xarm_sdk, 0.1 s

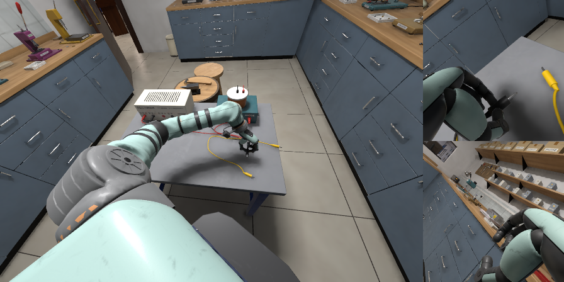R 488 -361 193, 61 8 -78, 79 -7 61, 14, tips 14 21 91, 14 58 92, 6 36 62. L 454 181 46, -24 -6 -97, -44 90 6, 0, tips 15 -29 90, 15 -47 92, 6 -36 56. Base. Head 40 47. Camera 124 51 588, 41 44 -80, 64 -77 -9
right.set_servo_cartesian([487.6, -360.5, 192.8, 142.1, -6.3, 89.7])
right.set_gripper_position(143)
right.move_thumb(13.8, 20.8, 90.8)
right.move_index(14.2, 57.5, 91.7)
right.move_middle(5.6, 36.3, 62.2)
left.set_servo_cartesian([454.2, 181.2, 46.4, 176.7, -14.2, -153.0])
left.set_gripper_position(4)
left.move_thumb(15.0, -28.8, 90.0)
left.move_index(15.4, -47.1, 91.6)
left.move_middle(5.6, -36.3, 55.7)
base.move(0.0, 0.0, 0.0)
head.move(40.1, 47.0)

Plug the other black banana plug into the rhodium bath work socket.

right.set_servo_cartesian([487.7, -360.4, 192.8, 142.2, -6.3, 89.7])
right.set_gripper_position(148)
right.move_thumb(13.6, 20.1, 90.7)
right.move_middle(5.6, 36.3, 62.3)
left.set_servo_cartesian([458.4, 186.3, 55.8, 174.7, -15.1, -139.0])
left.set_gripper_position(0)
left.move_thumb(16.9, -45.5, 79.8)
left.move_index(19.5, -31.0, 80.0)
left.move_middle(5.6, -36.3, 54.7)
head.move(40.0, 47.0)
